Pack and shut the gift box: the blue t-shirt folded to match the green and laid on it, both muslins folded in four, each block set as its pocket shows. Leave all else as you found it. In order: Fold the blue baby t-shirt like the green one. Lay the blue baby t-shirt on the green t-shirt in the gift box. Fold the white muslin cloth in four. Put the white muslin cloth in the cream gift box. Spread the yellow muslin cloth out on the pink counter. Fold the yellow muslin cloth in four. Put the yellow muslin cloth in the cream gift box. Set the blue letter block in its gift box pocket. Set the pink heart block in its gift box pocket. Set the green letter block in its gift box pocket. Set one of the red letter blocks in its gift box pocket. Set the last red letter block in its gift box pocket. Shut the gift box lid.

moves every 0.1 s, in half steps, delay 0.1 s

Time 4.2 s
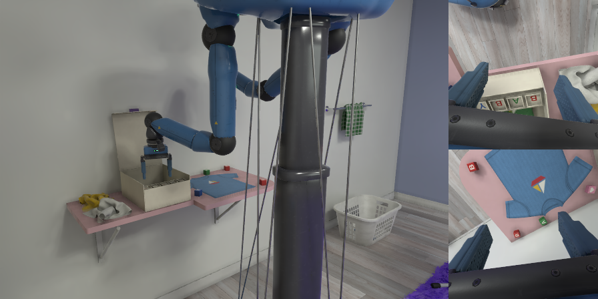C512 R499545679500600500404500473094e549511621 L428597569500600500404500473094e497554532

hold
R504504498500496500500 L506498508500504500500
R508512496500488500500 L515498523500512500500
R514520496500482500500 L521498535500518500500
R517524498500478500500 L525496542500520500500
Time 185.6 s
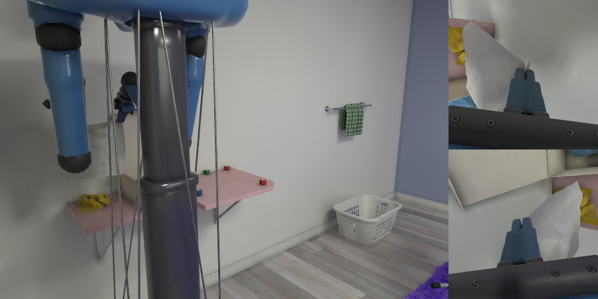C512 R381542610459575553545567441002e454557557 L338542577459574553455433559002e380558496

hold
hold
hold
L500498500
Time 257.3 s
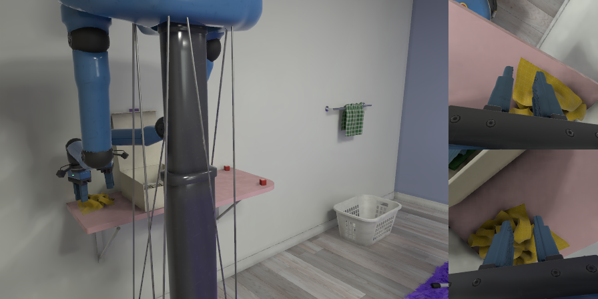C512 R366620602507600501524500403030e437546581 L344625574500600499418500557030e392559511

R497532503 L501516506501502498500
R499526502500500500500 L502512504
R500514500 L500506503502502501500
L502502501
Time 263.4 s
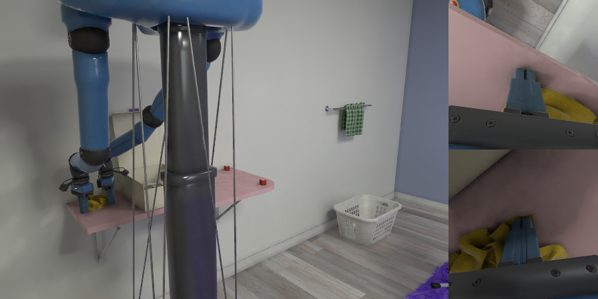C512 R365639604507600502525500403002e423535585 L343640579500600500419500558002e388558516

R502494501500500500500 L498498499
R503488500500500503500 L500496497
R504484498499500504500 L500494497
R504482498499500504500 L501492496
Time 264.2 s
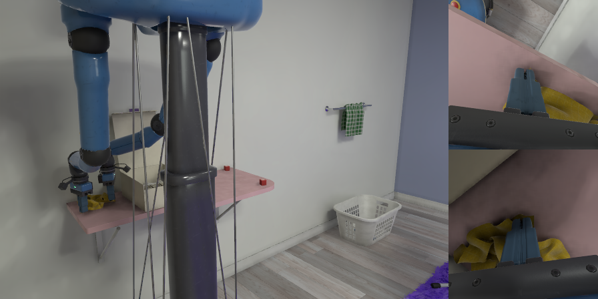C512 R365633604503600501525500403002e435544583 L343637578500600500419500558002e388558515

R503490500500500503500
L500498500
R501498498
L500498500
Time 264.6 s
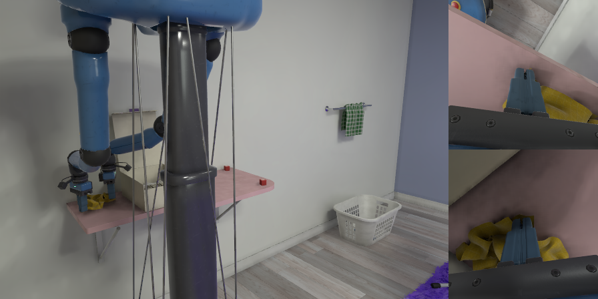C512 R366632604502600501525500403002e437546582 L343637577500600500419500558002e388558515

hold
hold
R500496500 L500494500
R503490500500498500500 L501488498500502500500
R503486500 L501482498500504500500
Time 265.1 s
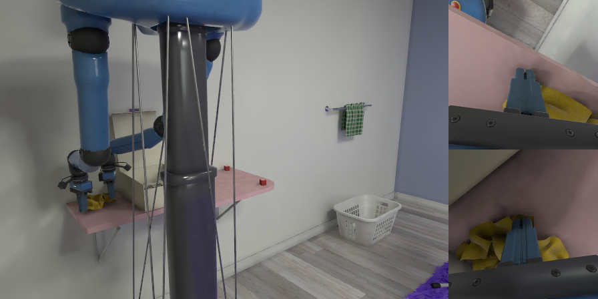C512 R366631604502600501525500403002e437546582 L343636577500600500419500558002e389558515

R504486498499498502500 L500480497
R504484498499496502500 L498480499500502500500
R504484498 L498480499500504500500
R504484498500496500500 L500480500
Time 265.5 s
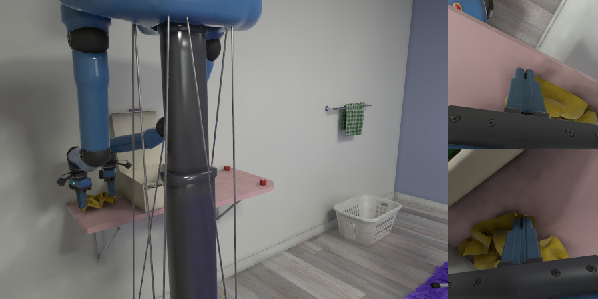C512 R366628604501600500528500404002e440547582 L343632577500600500420500560002e389558514

R504486498 L501480498498504499500
R501488498499498502500 L500482497
R500490500499498502500 L498488499500502500500
L500494500
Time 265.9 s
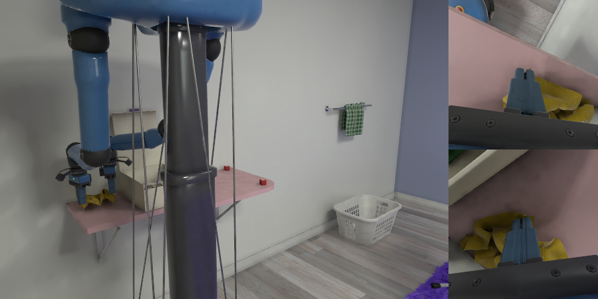C512 R367625603500600500529500404002e442548581 L342628577500600500422501562002e389558513

R501498498
hold
hold
R501490498502496501490 L500490500500502500490
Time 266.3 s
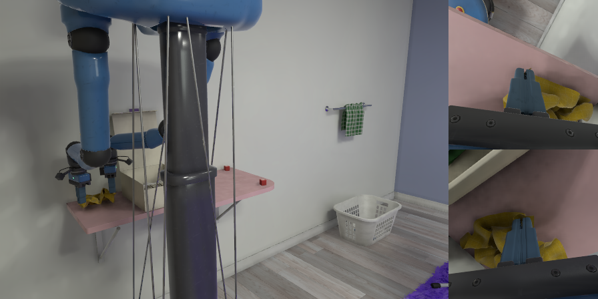C512 R367625603500600500530500405002e442549581 L343627577500600500422500563002e390558513

R505480497502492501500 L500478497502506501500
R507474495502490501500 L500470497502508501500
R508470494502488501500 L501468496502508501500
R508466494503486500500 L500466497502508501500
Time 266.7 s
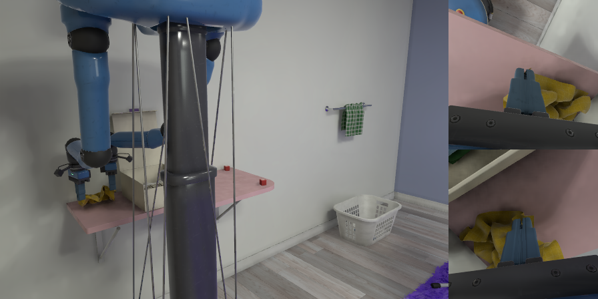C512 R368619602499600501537502407002e445550580 L342622576499600501425499567002e391559512

R508466494503486500500 L500462497502508501500
R508462494502486501500 L500460497502510501500
R508460494502486501500 L500458497502510501500
R507460495502488501500 L501456498503508503500
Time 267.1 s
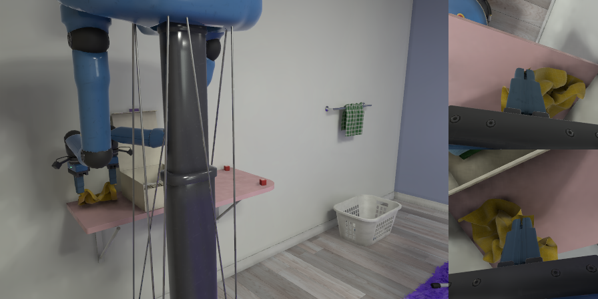C512 R370611601498600503546504411002e448552578 L342613576498600503430497572002e391559511

R507460498504490501500 L501456498503508503500
R507458498506490502500 L500456500503508503500
R508456499507490504500 L500454500503506505500
R509452502509492505500 L500450500506506508500
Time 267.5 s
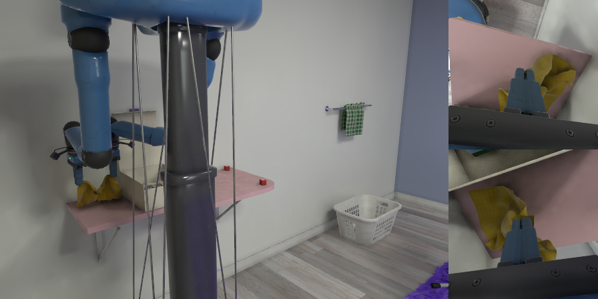C512 R372602601495600507553508416001e451553577 L342603576495600506434493575002e392559510

R509448505509492505500 L500446500509506508500
R512446505511492506500 L499444502511506509500
R512446505514492509500 L497442503512506510500
R511446506514494509500 L499442502512504510500
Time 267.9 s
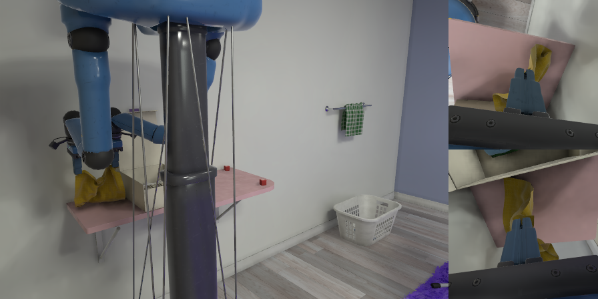C512 R374590602489598515557518420001e455555575 L342590576489598514439482577002e394559507

R511446506514494509500 L499444502512504510500
R512446507514496509500 L497446503512502510500
R511448509512498510500 L497446503512502510500
R511448512512500510500 L499446504512502510500
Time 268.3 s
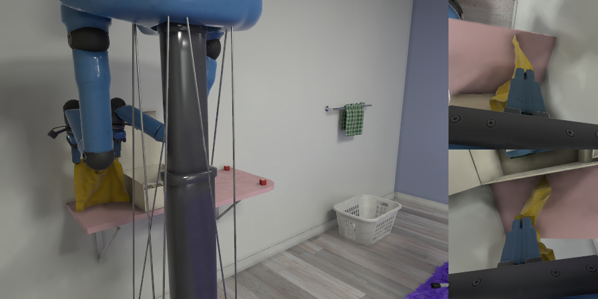C512 R376578603482595524558530424001e458556574 L342578577482595524442470576002e395559506

R511446512514500509500 L498446506512500510500
R509444515514500509500 L498444509512500510500
R509444518512500510500 L497442510512500510500
R509442523514500511500 L494442513514500511500
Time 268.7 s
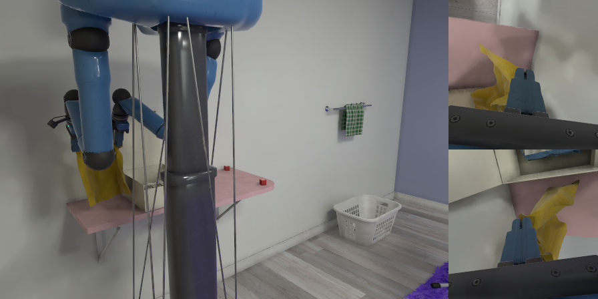C512 R379566606475591533555541428001e459556574 L341566578475591533445459573002e394559507

R508444525517500511500 L496442515517500511500
R508444525517500511500 L497444516517500511500
R508444525515500510500 L497446516514500511500
R507446526514500511500 L497448516514500511500
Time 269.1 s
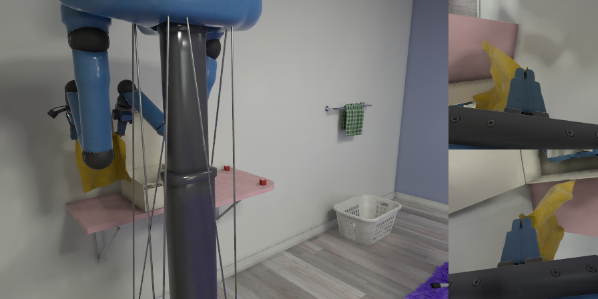C512 R381553612468584543551554433001e459556574 L340553582467584543449446567002e393559509

R505452525514500511500 L497450516512500510500
R505456522514500509500 L496454515511500509500
R505460519512500507500 L497460513511500509500
R505464517509500508500 L497466510511500506500
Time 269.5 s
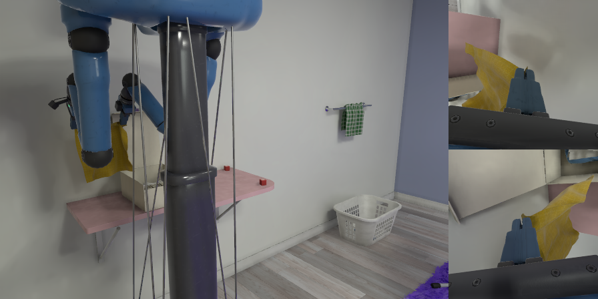C512 R382544617462577551547564439001e458556574 L340543585461578550453437562002e391559512

R504472514508500506500 L498474509509500505500
R502484507 L498484506505500504500
hold
hold
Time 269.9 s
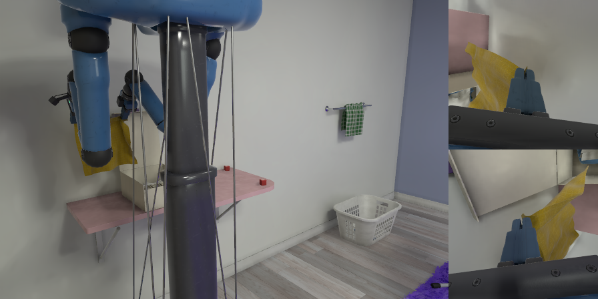C512 R382540619460574553545567441001e458556575 L339540586460575553455433559002e390558513

R500500500
hold
hold
hold
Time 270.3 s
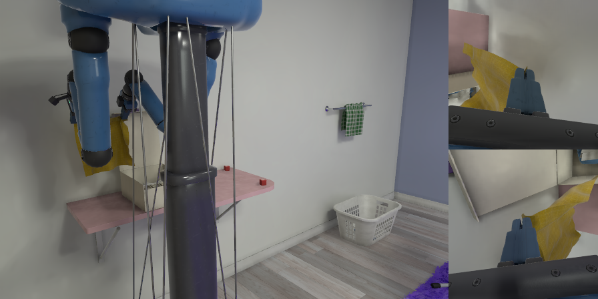C512 R382540619460574553546567441001e458556575 L339540586460575553455434559002e390558513

hold
hold
hold
hold
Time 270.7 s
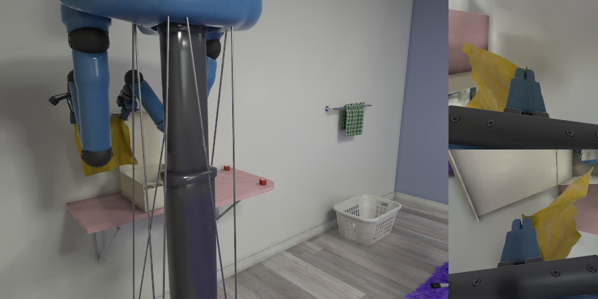C512 R382540619460574553546567441001e458556575 L339540586460575553455434559002e390558513

hold
hold
hold
hold
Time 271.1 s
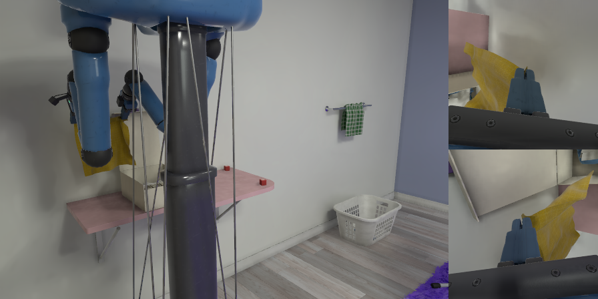C512 R382540619460574553546567441001e458556575 L339540586460575553455434559002e390558513

hold
hold
hold
hold
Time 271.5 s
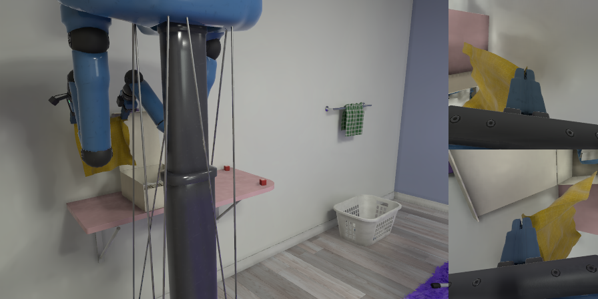C512 R382540619460574553546567441001e458556575 L339540586460575553455434559002e390558513

hold
hold
hold
hold
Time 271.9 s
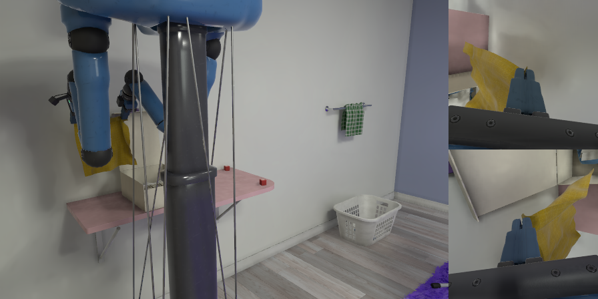C512 R382540619460574553546567441001e458556575 L339540586460575553455434559002e390558513

hold
hold
hold
hold
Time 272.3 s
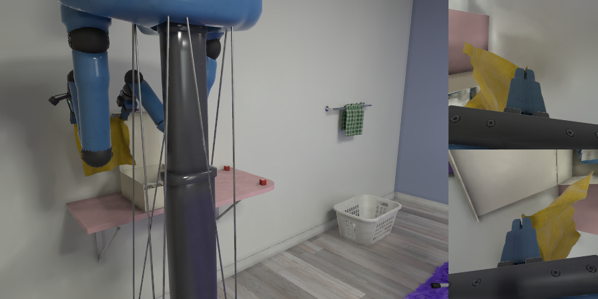C512 R382540619460574553546567441001e458556575 L339540586460575553455434559002e390558513

hold
hold
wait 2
R502496507 L501496506
R503494515502500501500 L501494511502500501500
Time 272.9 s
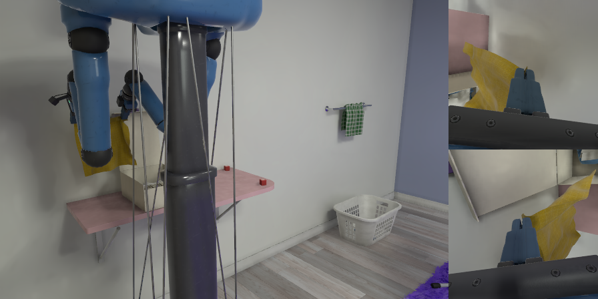C512 R382540619460574553546567441001e458555575 L339540586460575553455434559002e390558514

R504492521 L500492516
R505492525502502501500 L500492518502500501500
R507492524 L502490520502500501500
R509492520502500501500 L503490518502500501500
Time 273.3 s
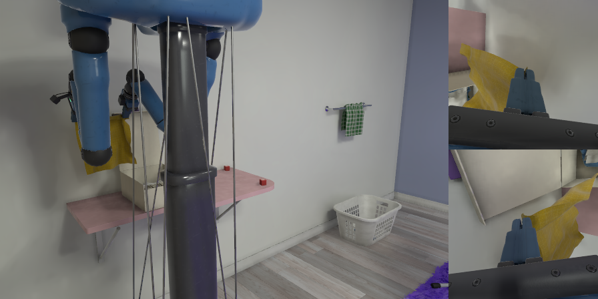C512 R383538624460574554545568441001e457555577 L339538590459574553455433559002e389558517

R510490519 L506490515502500501500
R513488519503500503500 L509490515
R516488518 L510490513503500503500
R519490518503500503500 L510490513
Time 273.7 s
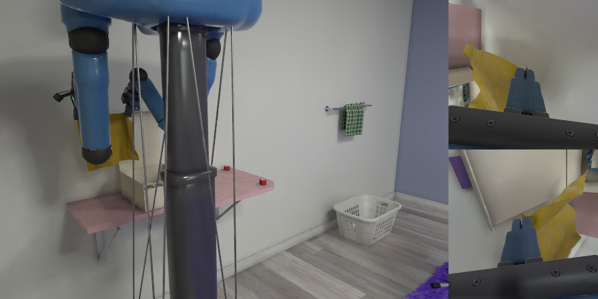C512 R386536628458572555544569443001e458555578 L341536593458573554456432558002e388557520

R519488518 L511488514503500503500
R519488518 L511488514
R516488518502500501500 L513488513502500501500
R516490518504500501500 L511488512502500501500
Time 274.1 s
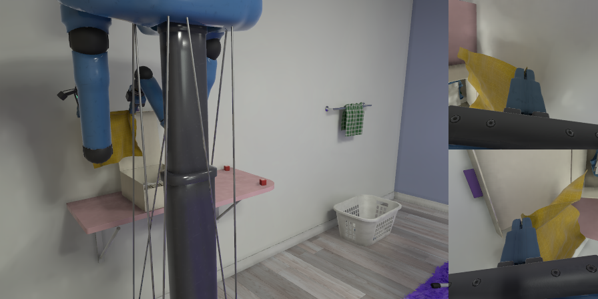C512 R390534632458571556543570443001e459555580 L343534597457571555457430557002e388557522

R516490515 L510490510503500503500
R515490513502502501500 L508490509
R514492511502502501500 L508492506502500501500
R511494512 L505494507
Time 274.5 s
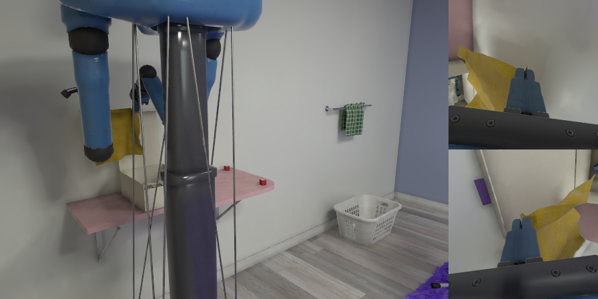C512 R392532635457570557542571444001e460555581 L346532599457570557458429556002e388556524

R506496508502500501500
L498498499
hold
hold
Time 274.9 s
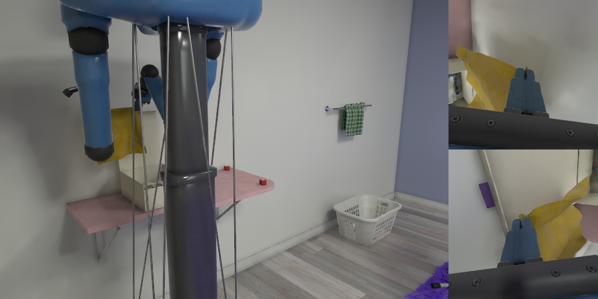C512 R393531636456569557542572445001e460556581 L346531600457570557458429556002e388556525

L497500497
hold
hold
hold
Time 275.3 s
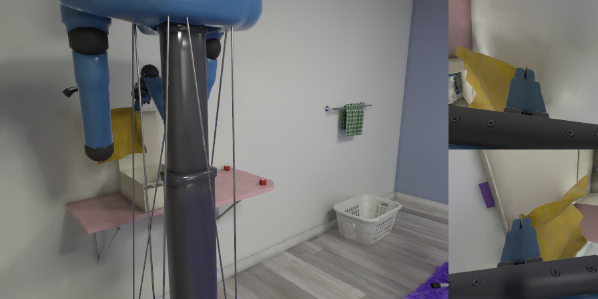C512 R393531636456569557542572445001e460556581 L346531600457570557458428556002e388556525

hold
hold
hold
hold
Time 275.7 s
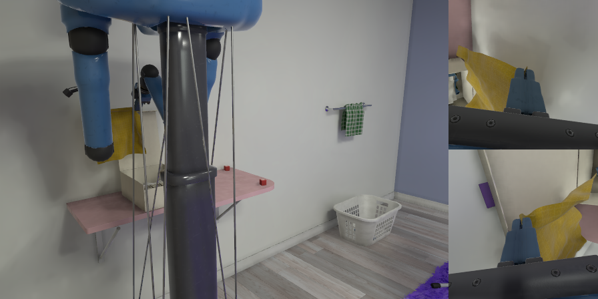C512 R393531636456569557542572445001e460556581 L346531600457570557458428556002e388556525

hold
hold
hold
hold
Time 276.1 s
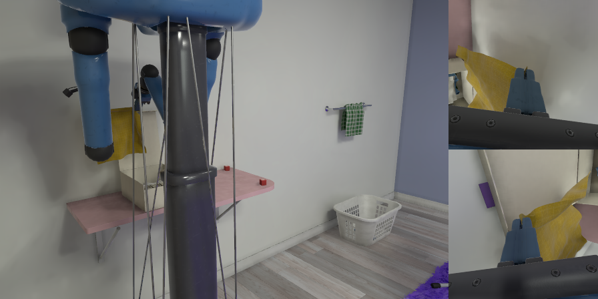C512 R393531636456569557542572445001e460556581 L346531600457570557458428556002e388556525

hold
hold
hold
hold
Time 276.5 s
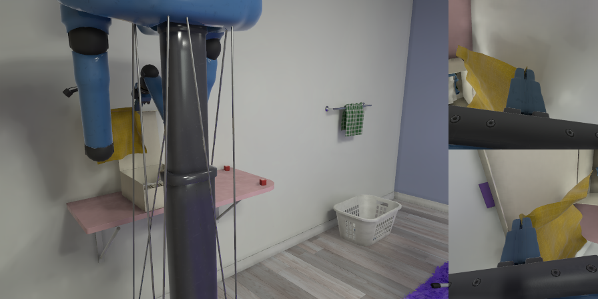C512 R393531636456569557542572445001e460556581 L346531600457570557458428556002e388556525

hold
hold
hold
hold
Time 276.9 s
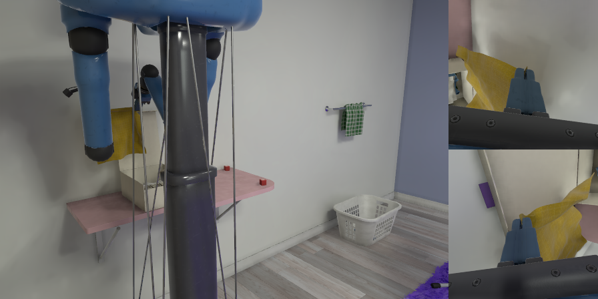C512 R393531636456569557542572445001e460556581 L346531600457570557458428556002e388556525

hold
hold
hold
hold
L498500499
